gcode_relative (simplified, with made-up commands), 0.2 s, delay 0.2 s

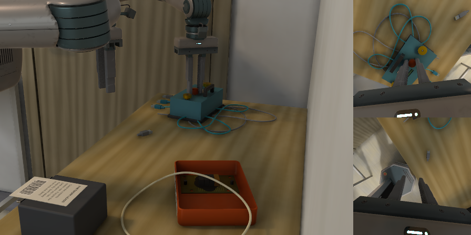R 363 169 142, 0 0 -100, 79 -61 0, 42. L 541 416 88, 0 0 -100, -79 -62 0, 23. Base. Camera 944 -843 466, -32 88 -34, 94 35 2

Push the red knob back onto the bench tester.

T2 G91 G1 X-0.2 Y0.4 Z-5.1 A0.0 B0.0 C0.0 S0.0
